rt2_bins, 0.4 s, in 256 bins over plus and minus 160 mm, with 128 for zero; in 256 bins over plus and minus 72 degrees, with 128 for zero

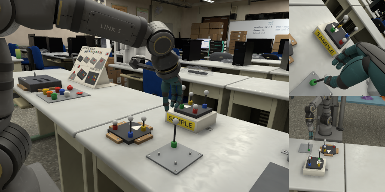R 475 -90 140, -2 0 -100, 99 16 -1, 27, tips 13 20 105, 17 59 105, 4 60 105. Base. Camera 34 -434 326, 67 69 -28, 72 -69 2

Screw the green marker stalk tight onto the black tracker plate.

0 131 123 124 128 127 138 169 128 128 128 128 128 128 128 128 128 128 128 128
